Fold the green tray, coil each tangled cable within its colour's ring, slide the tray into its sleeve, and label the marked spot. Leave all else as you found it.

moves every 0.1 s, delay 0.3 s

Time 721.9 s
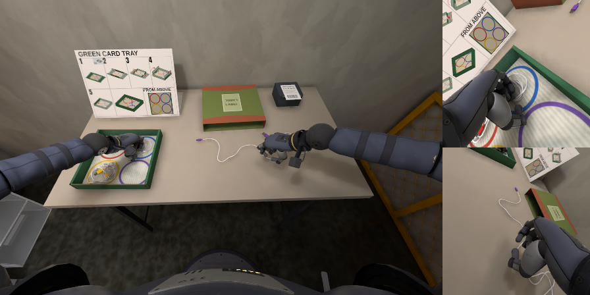C554 R546645342500600500422500563006t517532606i518562608m507543574r490540566l479539559e624568281 L412661361500600500477500403018t517476606i517429608m506457574r490460566l478461559e374576274 E500554

L500489500
L500494500
hold
hold
R486500509500504500500t500501501i500499500 L500484500t500498500i500503500
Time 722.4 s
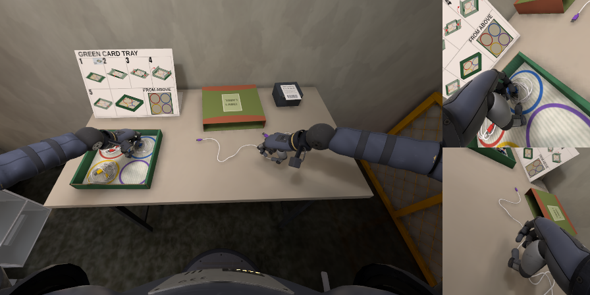C554 R546645342500600500422500563006t517532606i518562608m507543574r490540566l479539559e624568282 L411655361500600500477500403018t517476606i517429608m506457574r490460566l478461559e373573272 E500554

R472501519500508500500t500502500i500497499r500500499 L497469498500499500500t500495500i500505500
R460501527500512500500t500501500i500499500r499500500 L484467489500492500500i500505500
R455502531500515499500r499500500e463517533 L471475479499485500500i500505500
R452502532501517499500r500500501e457518533 L466484475499483500500i500504500
R452503532501518500500 L469492478500484500500t500499500
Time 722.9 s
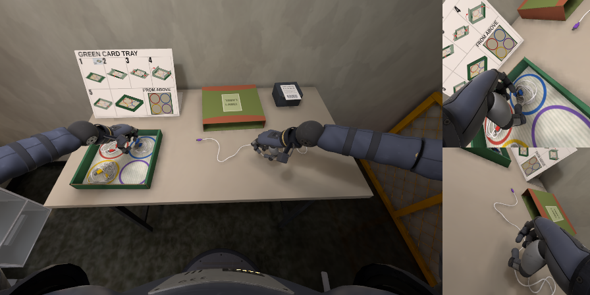C554 R536645349500600499429500571004t517533606i518560608m507543574r490540566l479539559e616572289 L409645359500600501481501402012t517473606i517434608m506457574r490460566l478461559e369569268 E500554

R452505531501518500500 L482497487500490500500t500498500i500502500
R452506531501519500500 Lt501500500
R452508531500521500500 Lt501498499i501504498m500500499r500500499l501500499
R452510530500522500500e433512518 Lt500498500i500500499m499500500r500499500l501500500
R452514529501522500500e428510513 Li500501499
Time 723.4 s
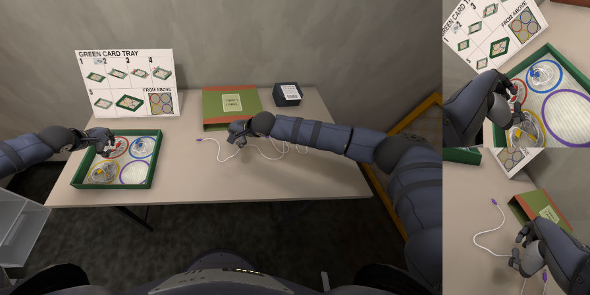C554 R511647366500600500455500590004t517533606i518561608m507543574r490540566l479539559e590582305 L397641351500600500503500400008t517470606i518438608m506457574r490460566l478461559e365563259 E500554

R455519526501521499500e425509506 Li500498501m500500501r500500501l500500501
R468525517501516499500 Li500499501
R482527509501510500500
R494519504
R499507501501501500500
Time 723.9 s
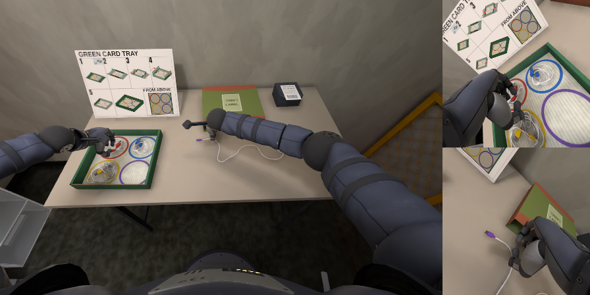C554 R488656380500600499490501600004t517533606i518561608m507543574r490540566l479539559e555588310 L397641351500600500503500400005t517468606i518438608m506457574r490460566l479461560e365563259 E500554

hold
hold
R500506500502498500500
R500512500503497500500
R501513499503497500500
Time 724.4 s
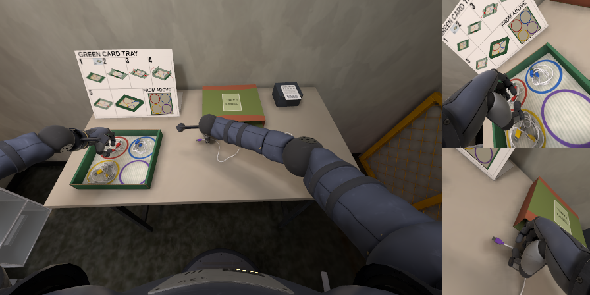C554 R485661381500600500494500600004t517533606i518561608m507543574r490540566l479539559e549590309 L397641351500600500503500400005t517468606i518438608m506457574r490460566l479461560e365563259 E500554

R500510499503497501500
R501505500
R501503499501499500500
hold
Rt500499501
